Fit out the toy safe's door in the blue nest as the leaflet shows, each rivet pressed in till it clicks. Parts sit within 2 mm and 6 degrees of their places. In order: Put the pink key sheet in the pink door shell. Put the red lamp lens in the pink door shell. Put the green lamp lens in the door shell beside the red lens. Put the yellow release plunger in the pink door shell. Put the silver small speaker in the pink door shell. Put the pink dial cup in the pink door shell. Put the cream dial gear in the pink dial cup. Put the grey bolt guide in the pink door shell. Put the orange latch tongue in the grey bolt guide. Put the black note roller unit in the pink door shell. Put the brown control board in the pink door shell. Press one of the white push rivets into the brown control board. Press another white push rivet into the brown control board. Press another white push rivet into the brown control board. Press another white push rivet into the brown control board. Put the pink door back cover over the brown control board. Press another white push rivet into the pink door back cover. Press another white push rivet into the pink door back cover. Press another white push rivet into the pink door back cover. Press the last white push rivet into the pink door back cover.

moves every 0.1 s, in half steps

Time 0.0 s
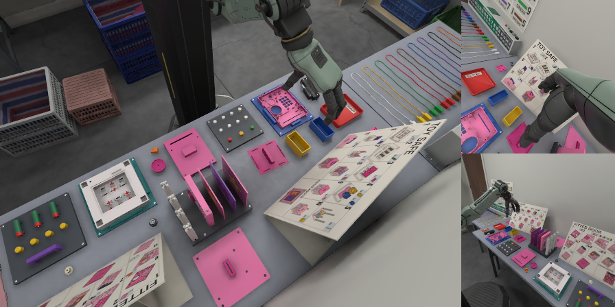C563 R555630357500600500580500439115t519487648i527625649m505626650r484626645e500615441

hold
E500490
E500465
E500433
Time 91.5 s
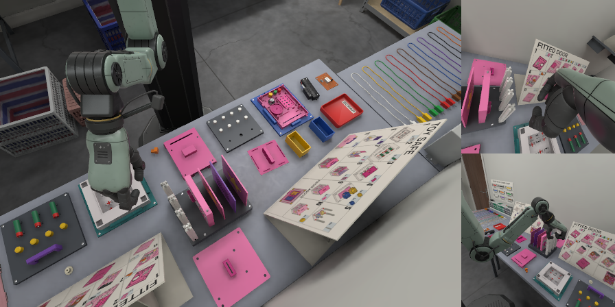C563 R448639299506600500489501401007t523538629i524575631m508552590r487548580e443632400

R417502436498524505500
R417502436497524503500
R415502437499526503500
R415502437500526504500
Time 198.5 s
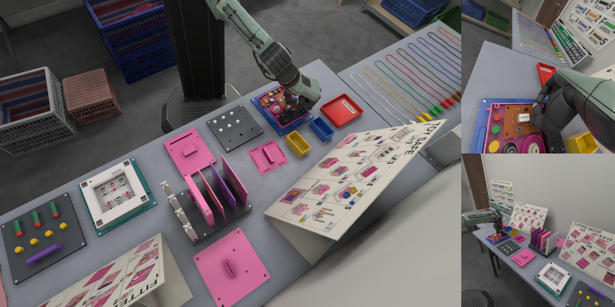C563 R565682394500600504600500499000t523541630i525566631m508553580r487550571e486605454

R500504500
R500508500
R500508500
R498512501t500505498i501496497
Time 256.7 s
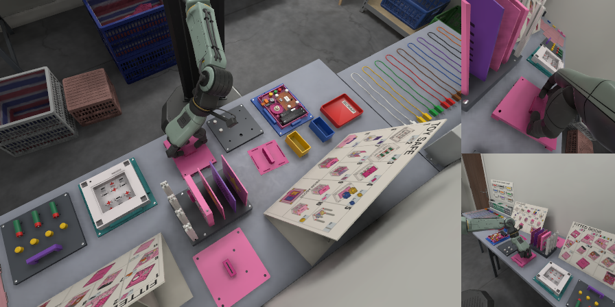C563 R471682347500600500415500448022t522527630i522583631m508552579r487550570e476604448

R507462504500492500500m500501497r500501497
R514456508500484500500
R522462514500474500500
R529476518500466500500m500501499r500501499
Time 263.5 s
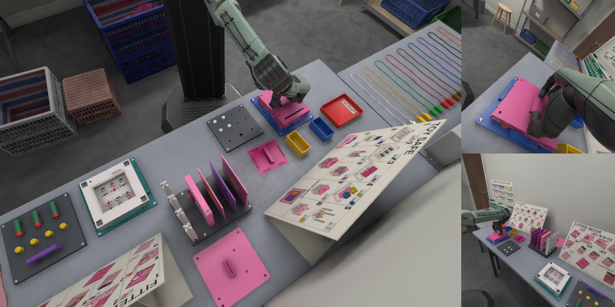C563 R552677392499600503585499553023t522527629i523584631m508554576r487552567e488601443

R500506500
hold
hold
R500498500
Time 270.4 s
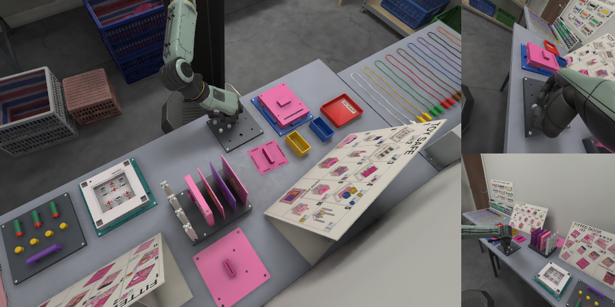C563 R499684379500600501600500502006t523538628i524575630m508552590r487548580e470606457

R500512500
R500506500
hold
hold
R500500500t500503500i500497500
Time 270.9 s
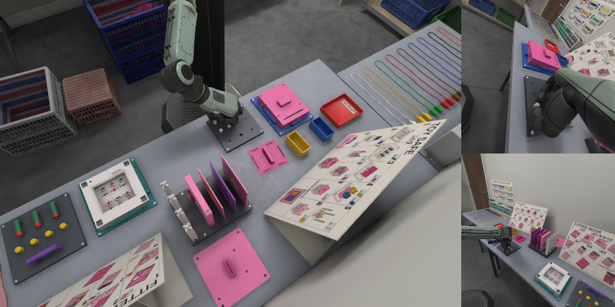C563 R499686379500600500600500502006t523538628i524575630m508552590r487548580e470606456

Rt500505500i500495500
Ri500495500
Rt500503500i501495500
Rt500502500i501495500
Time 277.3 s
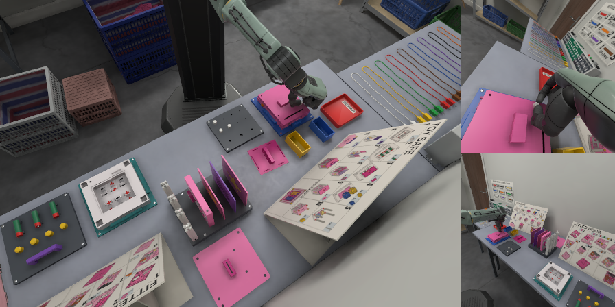C563 R567679390499600501598501520000t521542628i525566630m508554576r487552568e491602447

R499498502t500499500i500501500
R500494500
R500488500t500498500i500502500
R498480499t500496500i499506500m500499504r500499503
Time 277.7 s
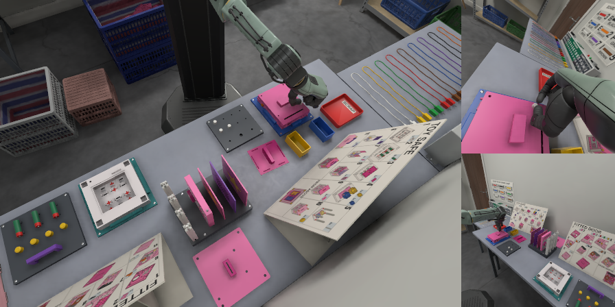C563 R567677390499600501598501520001t521540628i525568630m508554576r487552568e490602447

R492474498i499507500m500499508r500499506
R483470494t501498500i499505501m500498509r500499506
R461474488500504500500m500500507r500499507
R435482479500506500500m500500505r500499505
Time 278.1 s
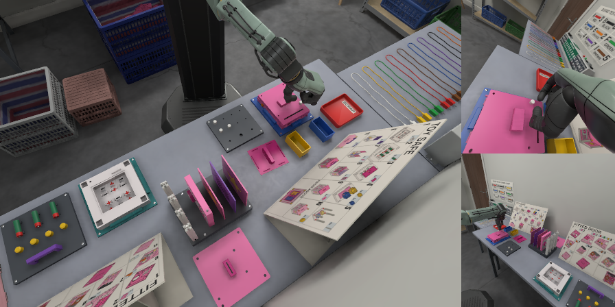C563 R560671388499600500598501518006t522538628i524574631m508552586r487550576e487603449

R416492472500506500500r500498505
R407502469500506500500m500500502
R405508468500508500500
R405510468502508501500
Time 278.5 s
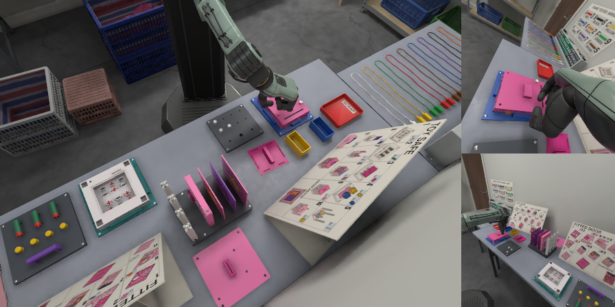C563 R540671382500600500599500513006t522538628i524574631m508552589r487548579e480605452

R405510468501508503500
R402510468499508502500
R403512466499506502500
R407514469501506503500
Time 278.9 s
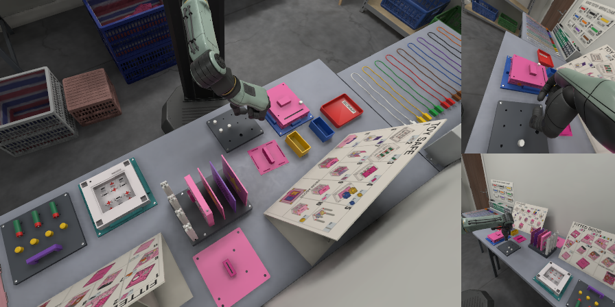C563 R518674375501600500600499507006t522538628i524574631m508552589r487548580e474605452

R417522470501506503500
R430532476499506502500
R454536483499504502500
R477536491
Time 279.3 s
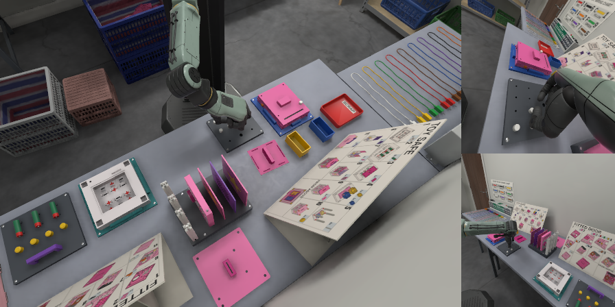C563 R505681371501600501600499504006t522538628i524574631m508552589r487548580e471604449

R492530498
R498524499
R500516500
R500510500
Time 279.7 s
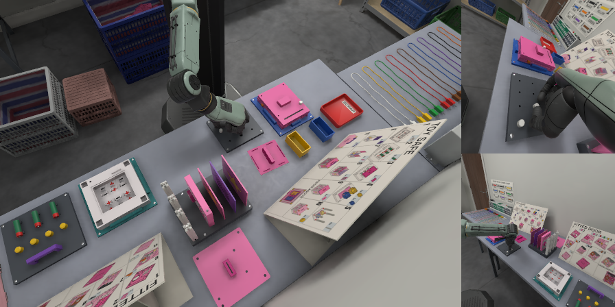C563 R504686371500600500600500504006t522538628i524574631m508552589r487548580e471604447

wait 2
R500500500
hold
Rt500501500i500498500
Rt500505500i501495500
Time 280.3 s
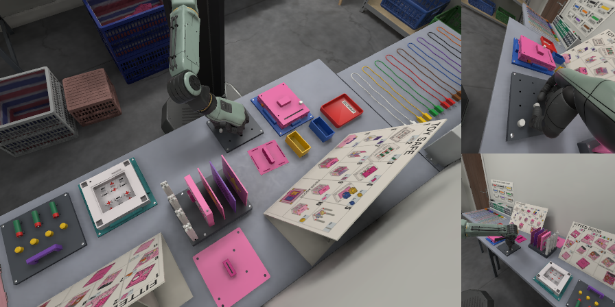C563 R504686371500600500600500504005t522538628i524573631m508552589r487548580e471604447

hold
Ri501495500
Rt500503500i500495500
Ri500495500
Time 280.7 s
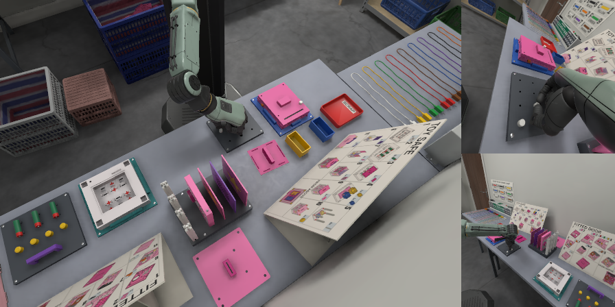C563 R504686371500600500600500504000t522543629i525568631m508552589r487548580e471604447

Rt500499500i500499499
Rt500502498i500497497m500500499r500500498
Rm500500497r500500497
Rt501504498i501496499m500500496r500500496
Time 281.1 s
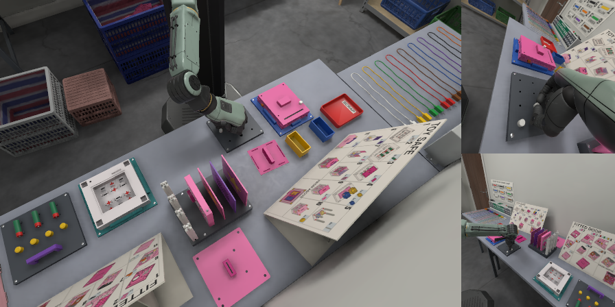C563 R504686371500600500600500504000t522542628i525567630m508552587r487548577e471604447

Rt501505498i501496499m500500496r500500496
Ri501495498m500500496r500500497
Rt501506498m500500496r500500497
R500500500t501507497i501494497m500500496r500501497
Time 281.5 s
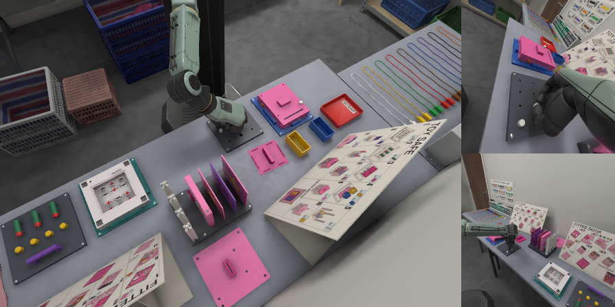C563 R504686371500600500600500504000t523542629i525567631m508552582r487548573e471604447

R500490500t500505498i500496498m500500496r500501497
R502476501t500503499i500497499m500501497
R507460507m500501499r500501499
R519448519
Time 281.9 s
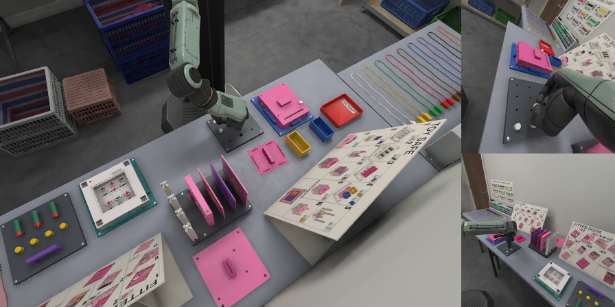C563 R505679372500600500600500504000t522542629i525567631m508553578r487550570e471605449

R543450538t500504498m500500501
R564460556i501496498
R575474565t500505498m500500499r500501499
R579484567t501506497i501495497m500501498r500501498
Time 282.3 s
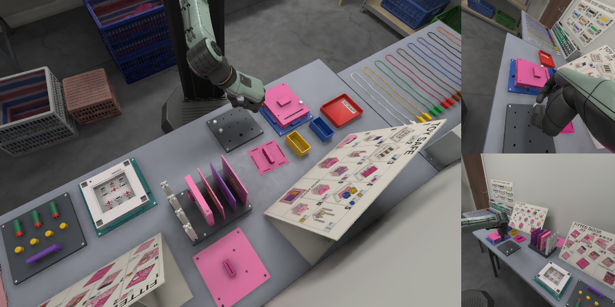C563 R520671384499600500600501504000t522542629i525567631m508553578r487551570e473607460

R579488567i501494497
R578490569t501507497m500501498r500501498
R578490569
R579490570501502498500
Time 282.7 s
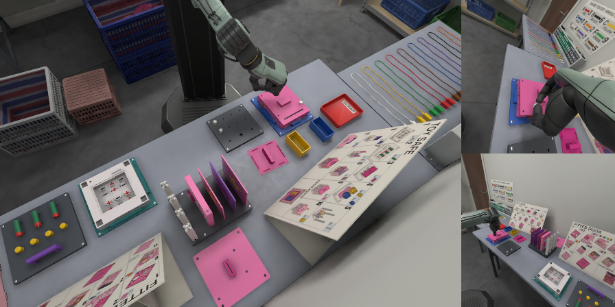C563 R537668399499600500600501503000t522543629i525567631m508554576r487552568e473608470

R580494568
R574502567
R557518552
R538532533
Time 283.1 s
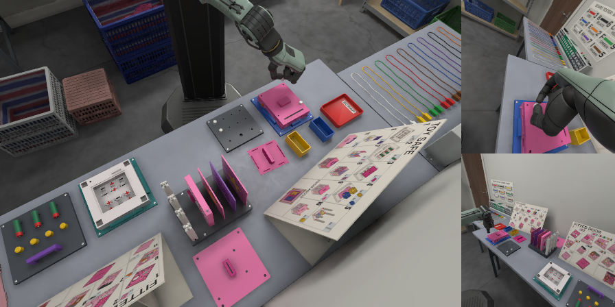C563 R552671411498600500600502503000t523543629i525567631m508554576r487552567e472608474

R520532517
R506524506499500497500
R500514500t500505497
Rt500503498i501496498
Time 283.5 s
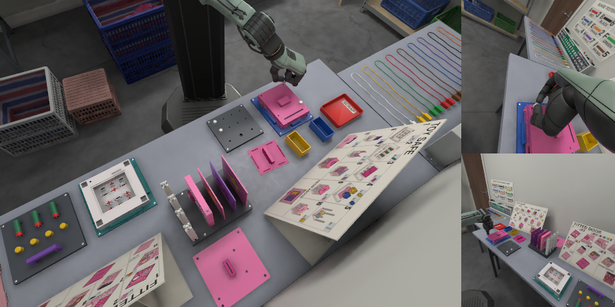C563 R554675412499600500600501503000t522542629i525567631m508554576r487552567e472608474

R500500500i501497498m500499501r500499502
Rm500499503
Rr500499503
R500502500503500499500
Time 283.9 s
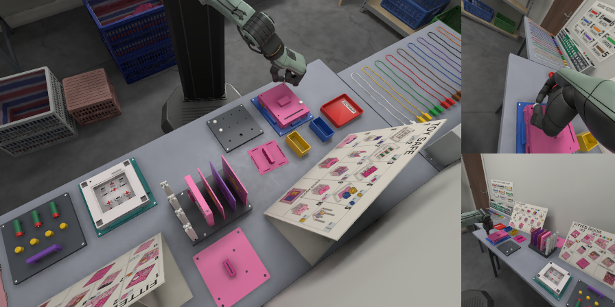C563 R554675412500600500600500503000t522542629i525567631m508553579r487551570e472608474

R500504500
R500506500503500499500
R500510500503500499500
R500510500
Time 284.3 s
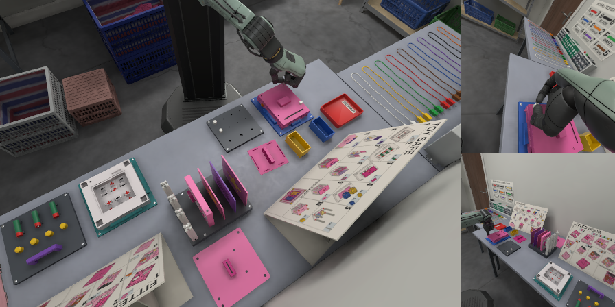C563 R554677412500600502600500503000t522542628i525567631m508553579r487551571e472608473

R500508500
R500506500
R500504500
R500502500
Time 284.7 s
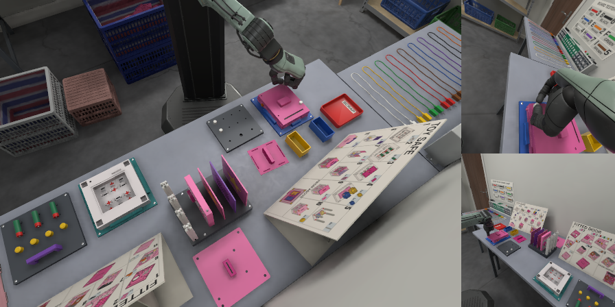C563 R554678412500600502600500503000t522542629i525567631m508553579r487551571e472608473

hold
hold
R500502500
R500506500
R500508500
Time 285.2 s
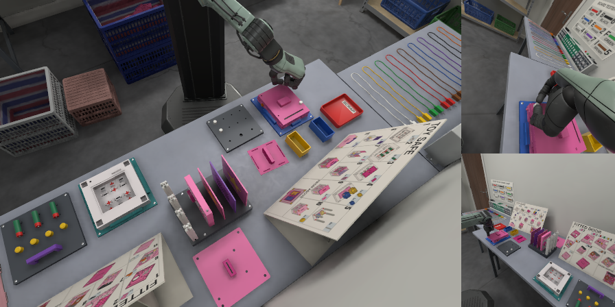C563 R554679412500600502600500503000t522542628i525567630m508553579r487551571e472608473

R500510500m500500501
R500512500t500504499i500496499
R500512500t500505499m500500499r500500499
R500514500i500495499m500500497r500501498
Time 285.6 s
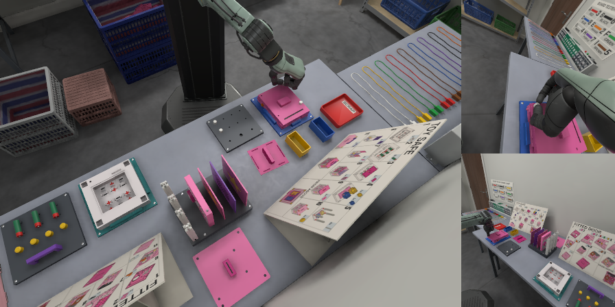C563 R554679412501600502600499503000t522542628i525567630m508553579r487551570e472608473

R500516500t501506498i501494498m500501497
R500516500t501507498r500501498
hold
Rm500500499
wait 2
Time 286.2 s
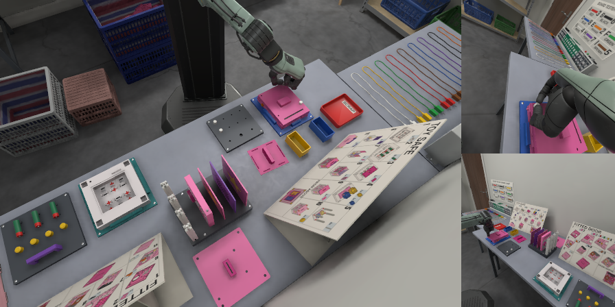C563 R554679412501600502600499503000t522541628i525566630m508554576r487552568e473608473

R500508500t500504499i500497499
R500502500t501500500i500499500m500500501
R500498500t500499500i500501500
R500496500t500499500
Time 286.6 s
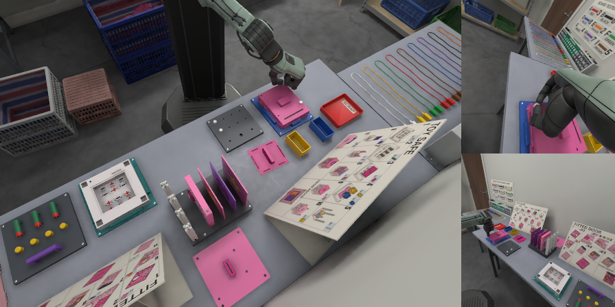C563 R554679412500600502600500503000t523541628i525566630m508554576r487552568e472608473

R500488500t500498500i500502500
R498480499t500496500i499506500m500499504r500499503
R495476497i499507500m500499508r500499506
R486472492t500498501m500498509r500499506
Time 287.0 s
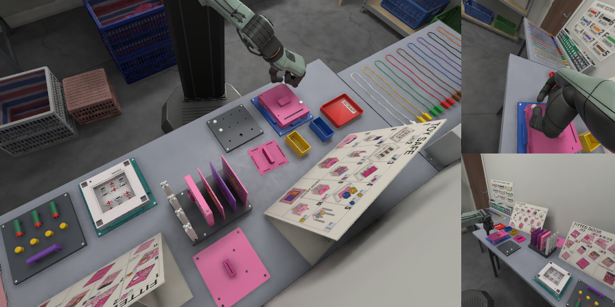C563 R554675412500600502600500503006t522537628i524572630m508553581r487551571e472608473

R466474479t500501501m500500507r500499506
R445480467m500500503r500498505
R430490457t500501500m500500503r500498505
R423500450
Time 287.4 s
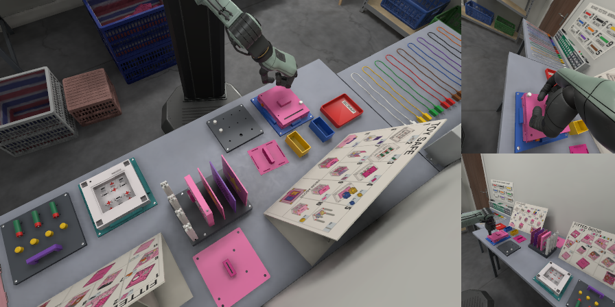C563 R542670405501600502600499503006t522538629i524575630m508552587r487549578e471608474

R419506448
R417508447
R417508447498500503500
R417508447
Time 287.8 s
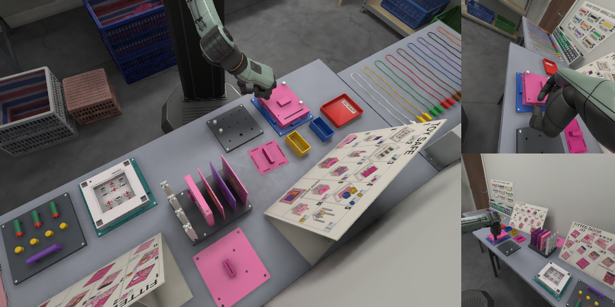C563 R524672394501600502600499503006t522538629i524575630m508552589r487548580e471608470

R417508447
R419508448
R419510448
R419514448
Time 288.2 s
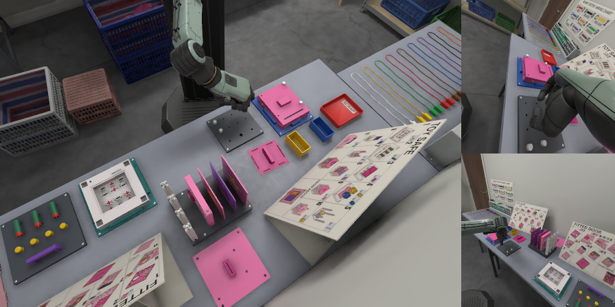C563 R506674383501600501600499503006t522538629i524575630m508552589r487548580e471607462

R428524453498498503500
R441532462
R462534474
R482532487
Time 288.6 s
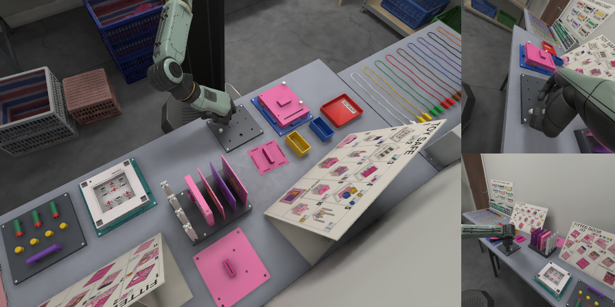C563 R493680375500600501600500504006t522538629i524575630m508552589r487548580e468605452

R493528496
R497522501
R500516500
R502512501
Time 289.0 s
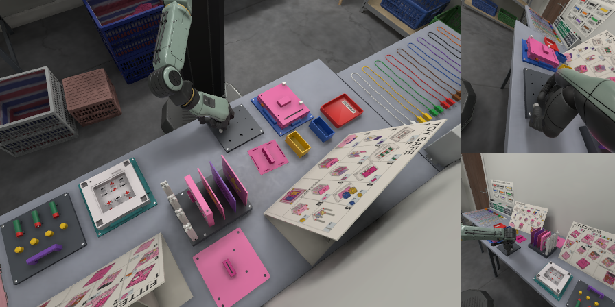C563 R492685375500600501600500503006t522538629i524575630m508552589r487548580e468605451

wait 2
R500500500
hold
Rt500501500i500499500
Rt500504500i501496500
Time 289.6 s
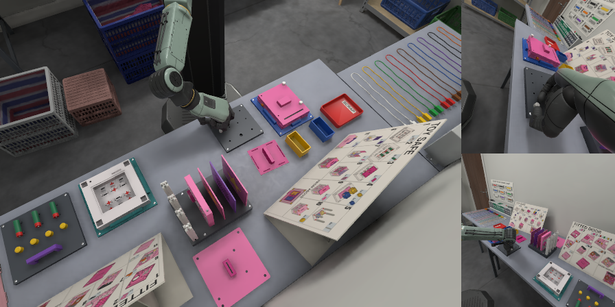C563 R492686375499600500600501503005t522539629i524574630m508552589r487548580e468605451

hold
Rt500504500i501495500
Rt500503500i500496500
Rt500498500i500496500
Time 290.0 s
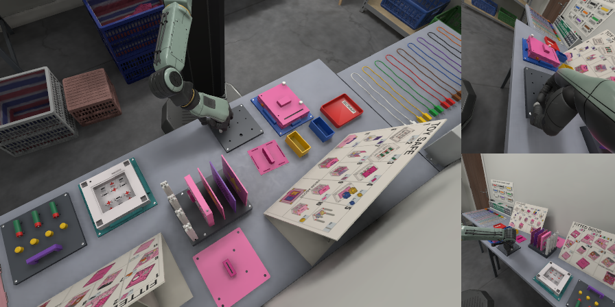C563 R492686375499600500600501503000t522542629i525569631m508552589r487548580e468605451

Ri500498500
Rt500501499i500499499
Rt500504498i500498498m500500497r500500497
Rm500500496r500500496
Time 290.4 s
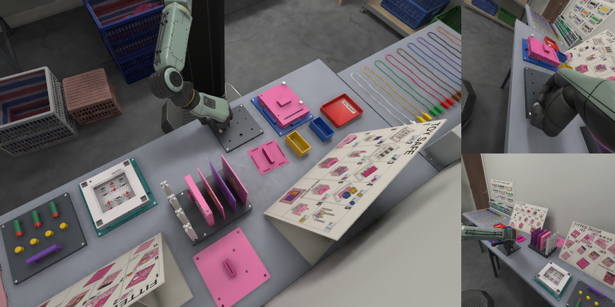C563 R492686375499600500600501503000t522542628i525567630m508552587r487548578e468605451

Rt500504499i500497499
Rm500500496r500500497
Rt501504499m500500496r500500497
R500498500t501505498i501495498m500500496r500500497
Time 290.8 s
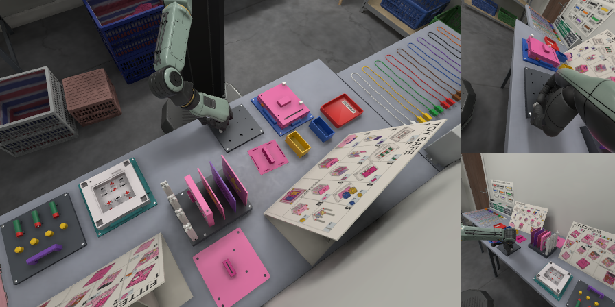C563 R492686375499600500600501503000t522542628i525567630m508552582r487548574e468605451

R500490500t501506498m500500496r500501497
R503478499i501494497m500500496r500501497
R518466502r500501497
R537458504t500506497m500501498r500501497
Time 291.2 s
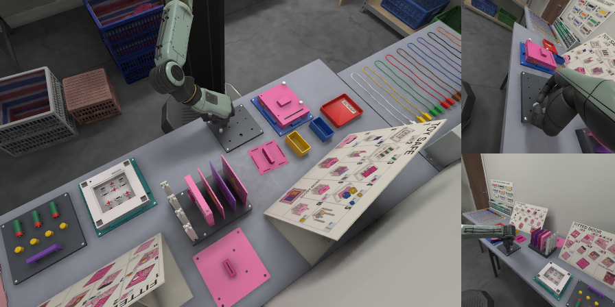C563 R495680375499600500600501503000t522543629i525567630m508552578r487550570e468605452

R563462504m500501498
R586470506
R596478507501500498500m500501499r500502499
R598484508
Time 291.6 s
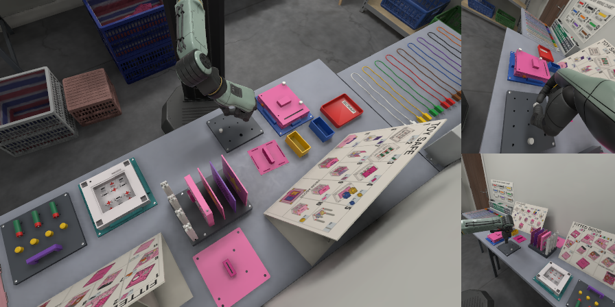C563 R514674376499600501600501503000t522543629i525567630m508554576r487551568e472606454

R598486508
R599486507
R599486507
R595490506
